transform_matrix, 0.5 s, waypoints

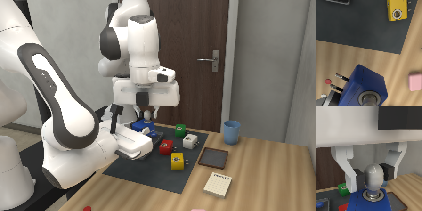R 509 -169 227, 26 96 8, 97 -26 1, 45. L 523 -135 263, 0 -1 -100, 96 27 0, 29. Camera 895 -734 577, -45 81 -38, 88 47 -3
right matrix: -0.025 0.966 0.257 0.509 -0.075 -0.258 0.963 -0.169 0.997 0.005 0.079 0.227; gripper: 0.045
left matrix: -0.274 0.962 0.005 0.523 0.962 0.275 -0.010 -0.135 -0.011 0.002 -1.000 0.263; gripper: 0.029

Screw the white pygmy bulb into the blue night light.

right matrix: -0.025 0.966 0.256 0.509 -0.075 -0.258 0.963 -0.169 0.997 0.005 0.079 0.227; gripper: 0.035
left matrix: -0.687 0.726 0.005 0.523 0.726 0.687 -0.009 -0.135 -0.010 -0.002 -1.000 0.263
